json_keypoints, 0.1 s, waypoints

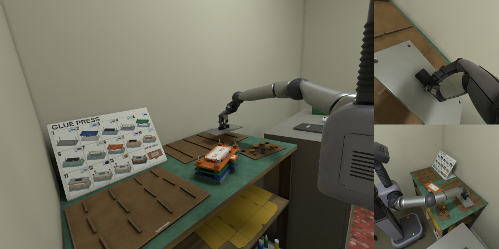R 683 -286 89, 1 9 -100, 100 -5 0, 10, tips 14 26 105, 18 49 106, 4 49 105, -11 47 102. Base. Camera 25 497 366, 77 -59 -24, -62 -78 -10
{"arm": {"points": [682.8, -296.3, 208.1, 668.7, -284.9, 88.6, 698.3, -286.3, 88.6], "thumb": [14.3, 26.4, 104.5], "index": [18.0, 48.7, 105.9], "middle": [3.7, 48.6, 104.7], "ring": [-11.0, 47.5, 102.4]}, "base": [0.0, 0.0, 0.000]}

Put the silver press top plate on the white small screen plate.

{"arm": {"points": [674.1, -282.2, 216.2, 664.6, -271.2, 96.6, 684.6, -272.0, 96.7], "thumb": [17.9, 64.1, 82.9], "index": [16.6, 25.5, 94.0], "middle": [4.0, 39.5, 100.3], "ring": [-9.9, 41.9, 99.7]}, "base": [-0.1, 0.4, 0.000]}
